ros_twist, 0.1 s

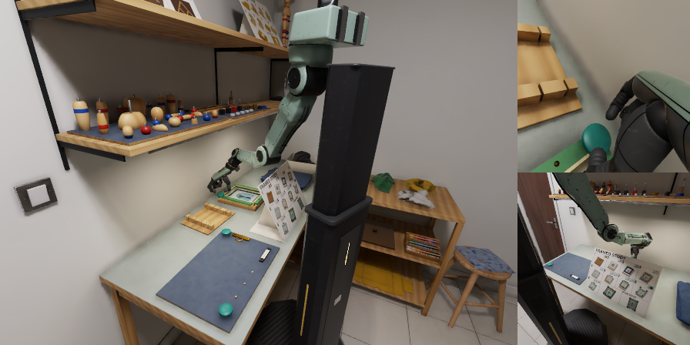R 663 24 65, -6 1 -100, 55 83 -2, 30, tips 22 22 130, 22 89 132, 8 54 78, -13 51 69. Base. Camera -497 704 741, 70 -60 -38, -64 -77 3

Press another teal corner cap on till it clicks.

twist: {linear: {x: 0.010, y: 0.077, z: 0.030}, angular: {x: -0.24, y: -0.34, z: 0.63}}
gripper: {position: 0.037}
thumb: {thumb_x: -0.012, thumb_y: 0.000, thumb_z: 0.001}
index: {index_x: -0.003, index_y: 0.009, index_z: 0.009}
middle: {middle_x: 0.000, middle_y: -0.005, middle_z: 0.015}
ring: {ring_x: 0.001, ring_y: -0.007, ring_z: 0.012}
cmd_vel: {linear: {x: 0.000, y: 0.000}, angular: {z: 0.00}}
